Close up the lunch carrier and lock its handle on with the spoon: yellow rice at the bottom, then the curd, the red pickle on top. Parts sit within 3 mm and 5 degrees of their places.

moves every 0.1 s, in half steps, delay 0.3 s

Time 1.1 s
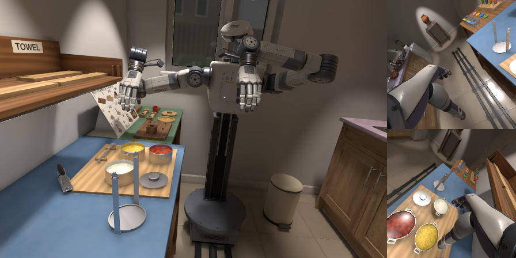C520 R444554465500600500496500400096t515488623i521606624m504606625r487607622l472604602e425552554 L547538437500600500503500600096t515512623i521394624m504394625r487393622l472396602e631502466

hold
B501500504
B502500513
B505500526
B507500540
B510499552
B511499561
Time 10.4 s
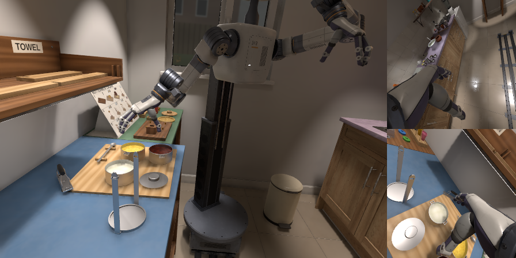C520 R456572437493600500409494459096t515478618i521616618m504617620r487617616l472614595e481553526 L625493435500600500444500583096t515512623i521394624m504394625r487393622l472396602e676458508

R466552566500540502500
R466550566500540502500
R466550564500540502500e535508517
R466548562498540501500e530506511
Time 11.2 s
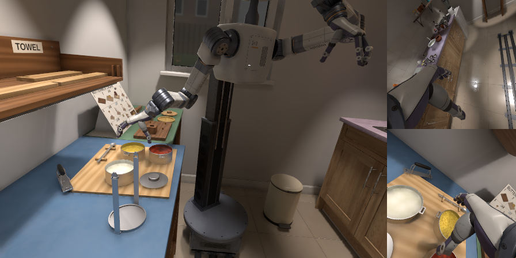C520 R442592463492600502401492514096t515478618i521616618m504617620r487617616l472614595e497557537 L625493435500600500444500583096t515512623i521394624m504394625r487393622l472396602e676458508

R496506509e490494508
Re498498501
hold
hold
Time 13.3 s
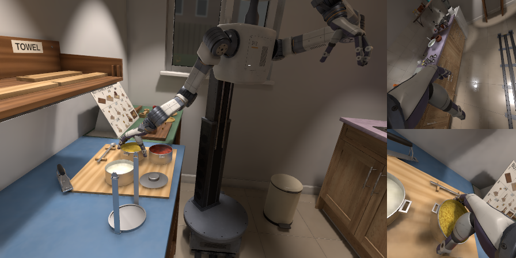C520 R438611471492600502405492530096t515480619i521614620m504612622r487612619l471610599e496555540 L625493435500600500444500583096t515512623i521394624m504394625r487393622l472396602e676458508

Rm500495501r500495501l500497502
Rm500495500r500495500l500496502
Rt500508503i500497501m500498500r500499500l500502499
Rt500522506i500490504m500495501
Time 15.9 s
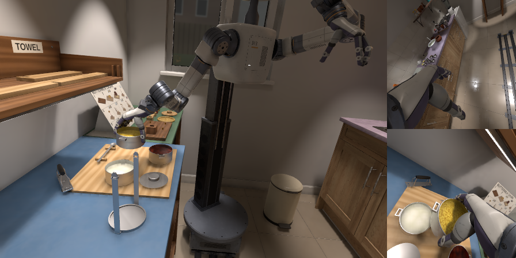C520 R445579442491600502405491529096t516491623i521613620m504611624r487609620l472603603e484558513 L625493435500600500444500583096t515512623i521394624m504394625r487393622l472396602e676458508

R521434413e568494364
R523444405500498500500e567480368
R525460399e571472377
R526478393t495520501i499477506r502487503e580462384
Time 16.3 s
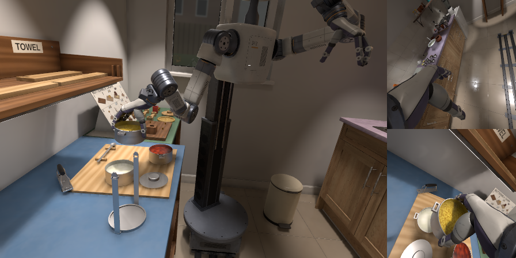C520 R449568428492600502404491528096t515491623i522613620m504611624r487609620l472603603e499564489 L625494435500600500444500583096t515512623i521394624m504394625r487393622l472396602e676458508

R526490391e583454395
R529498390500498502500e579446402
R528500392e555444419
R527500397
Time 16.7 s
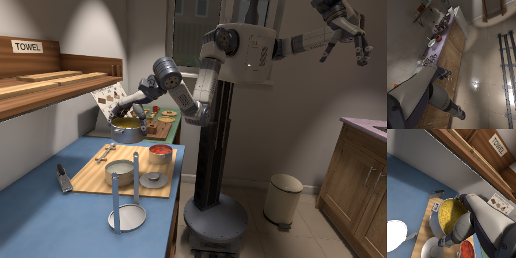C520 R453560408492600503404492527096t515491623i522613620m504611624r487609620l472603603e513558463 L625493435500600500444500583096t515512623i521394624m504394625r487393622l472396602e676458508

R522498411498498500500
R516500434
R510498457
Rt496521501i498477506
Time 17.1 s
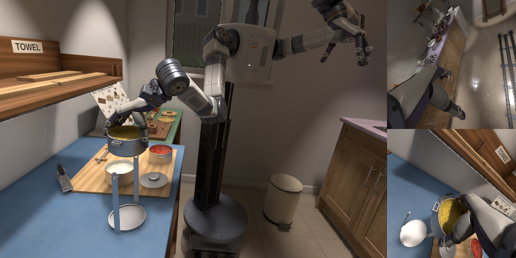C520 R458560387491600503404491526096t515491623i522612620m504611624r488609620l472603603e524547446 L625493435500600500444500583096t515512623i521394624m504394625r487393622l472396602e676458508

R503496497
hold
hold
hold
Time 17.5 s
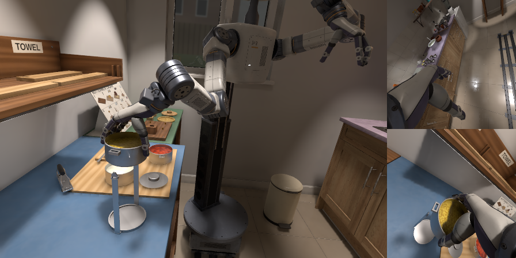C520 R461560377492600503404492526096t515491623i522612620m504611624r488609620l472603603e524542441 L625494435500600500444500583096t515512623i521394624m504394625r487393622l472396602e676458508

hold
R497516503500500498500
R493536504499502496500
R493552504
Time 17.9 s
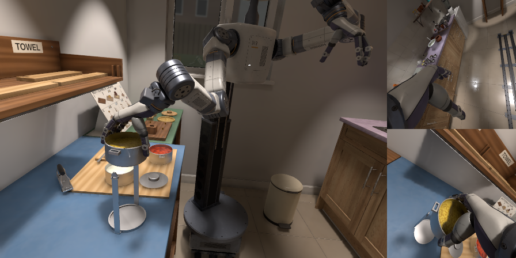C520 R461560377492600502404492526096t516491623i522613620m504611624r488609620l472603603e524542441 L625494435500600500444500583096t515512623i521394624m504394625r487393622l472396602e676458508

R498554501r502486503l500502499
R500544500
R502530500r502487503l500499501
R500520502
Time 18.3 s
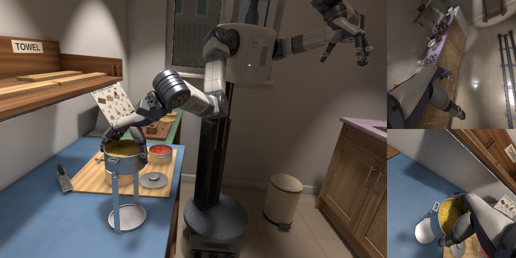C520 R460568378494600502404494527096t516491623i522612620m504611624r488609620l472603603e523543442 L625493435500600500444500583096t515512623i521394624m504394625r487393622l472396602e676458508

R501522502
R501534502r502486503l499503498
R500550500
R500576500i498478506r503487503l500501500
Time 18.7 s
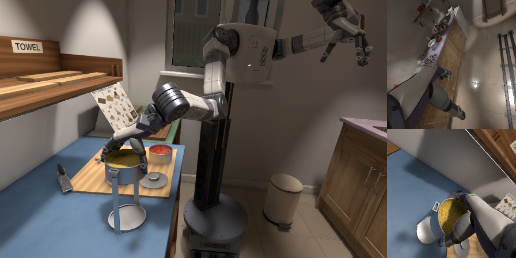C520 R460575378494600502404494527096t516491623i522612620m504611624r488609620l472603603e523545444 L625494435500600500444500583096t515512623i521394624m504394625r487393622l472396602e676458508

R500596500l500501500
R500610502
R500608500l500498501
R500588500
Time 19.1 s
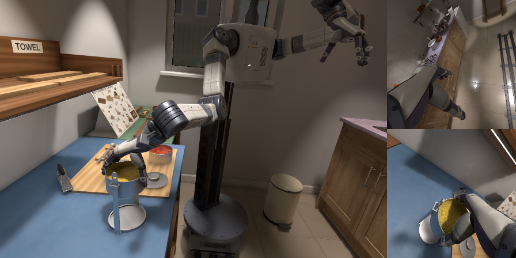C520 R460587378494600502404494527096t516491623i522613620m504611624r488609620l472605602e523546445 L625493435500600500444500583096t515512623i521394624m504394625r487393622l472396602e676458508

R500564502l500499500
R500538502
R501524502t495521501l500502499
R502510500
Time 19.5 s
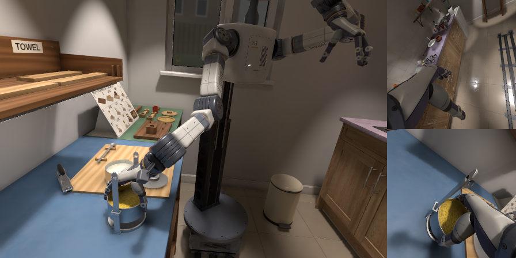C520 R460607378494600502404494527096t516492623i522613620m504611624r488609620l472603603e519547447 L625494435500600500444500583096t515512623i521394624m504394625r487393622l472396602e676458508

R500502500
hold
hold
hold
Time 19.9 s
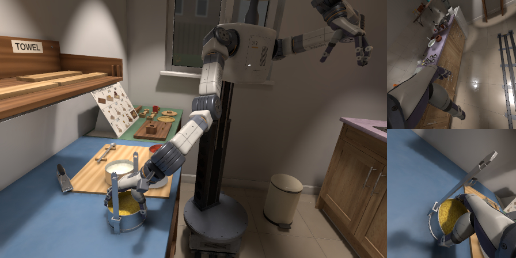C520 R460612378494600502404494527096t516491623i522613620m504611624r488609620l472605602e518547446 L625493435500600500444500583096t515512623i521394624m504394625r487393622l472396602e676458508

R502502500t497510501i499489504m501490502r501494502
Rt500499500i500500501m500500501r500500501
R500500500t500497500i500502499m500502499r500502499l500502498
Rt499496499i500502498m500503497r500503498l500504497
Rt499492497i499507493m500506494r500508494l500510492
Rt496486492i499510491m500507493r500508494l500507495
Rt499489493i499507494m500505495r500505496
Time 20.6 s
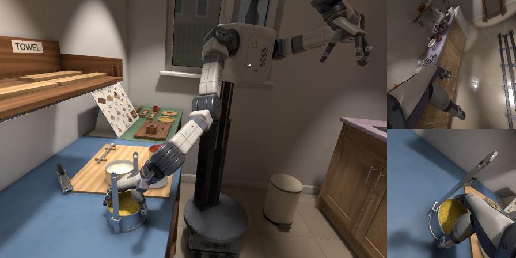C520 R460612378494600501404494527096t517486622i522617618m504613624r487611620l472606601e517546446 L625493435500600500444500583096t515512623i521394624m504394625r487393622l472396602e676458508

Rt500496497i500500501m500499500r500499500
Rt502502501i500494506
Ri500491507
Rt500502501i500493505
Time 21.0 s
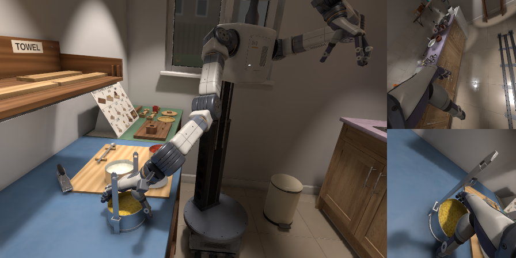C520 R460612378494600502404494527096t515475616i521625610m504620617r487619614l472614595e517546446 L625494435500600500444500583096t515512623i521394624m504394625r487393622l472396602e676458508

Rt501501501m500499501
R500488500t501501500
R500468500t499500500
R502440500
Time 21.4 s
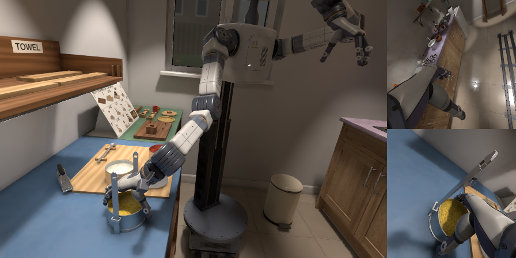C520 R460612378494600502404494527096t516477617i521617618m504617619r488617615l472614595e517546446 L625493435500600500444500583096t515512623i521394624m504394625r487393622l472396602e676458508

R502410500
R502390500
R500380500
R500380500
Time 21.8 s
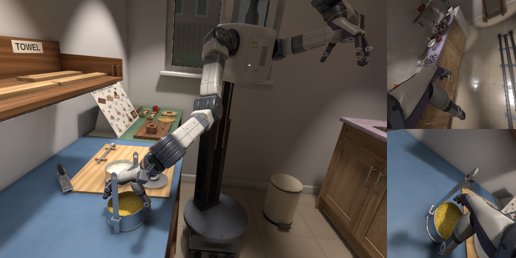C520 R460604378494600502404494527096t515478618i521616618m504616620r488617615l472614595e519547447 L625493435500600500444500583096t515512623i521394624m504394625r487393622l472396602e676458508

R498378500
R498378501
R496380509
R486400534500496500500
